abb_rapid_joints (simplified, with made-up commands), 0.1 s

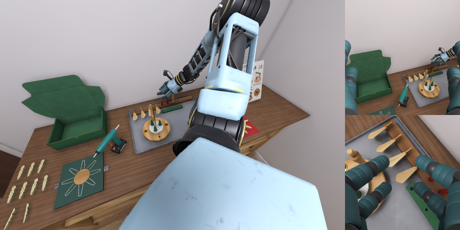R joints -10 130 -54 103 -126 -36 -39, 405 -542 204, 69 20 -70, 27 -96 -2, 28, tips 19 -22 131, 19 22 131, -19 22 131, -19 -22 131. L joints 72 43 2 124 -79 79 -72, 349 134 685, 47 -88 -7, -88 -47 -1, 112, tips 19 66 131, 19 -66 131, -19 -66 131, -19 66 131. Torso joints 758. Base. Head -63 49. Camera 88 -70 655, 30 -58 -76, -89 -46 0
T_ROB_R: MoveAbsJ [-9.9,130.1,-54.1,103.2,-126.3,-35.6,-39.0], v10, fine, tool0;
T_ROB_R: g_MoveTo 28.2;
T_ROB_R: Set_thumb [18.6,-22.1,131.1];
T_ROB_R: Set_index [18.6,22.3,131.0];
T_ROB_R: Set_middle [-18.6,22.0,130.8];
T_ROB_R: Set_ring [-18.6,-21.8,130.8];
T_ROB_L: MoveAbsJ [72.1,43.2,1.8,124.3,-79.2,79.4,-72.1], v10, fine, tool0;
T_ROB_L: g_MoveTo 111.7;
T_ROB_L: Set_thumb [18.6,66.1,131.0];
T_ROB_L: Set_index [18.6,-66.1,131.0];
T_ROB_L: Set_middle [-18.6,-66.1,131.0];
T_ROB_L: Set_ring [-18.6,66.2,131.0];
Set_torso [758.0];
Set_base [0.0,0.0,0.0];
Set_head [-62.5,49.1];

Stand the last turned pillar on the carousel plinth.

T_ROB_R: MoveAbsJ [-6.2,128.5,-57.5,102.8,-118.8,-28.3,-39.3], v200, fine, tool0;
T_ROB_R: g_MoveTo 28.6;
T_ROB_R: Set_index [18.6,22.2,131.0];
T_ROB_R: Set_middle [-18.6,22.1,130.7];
Set_base [0.0,0.1,0.0];
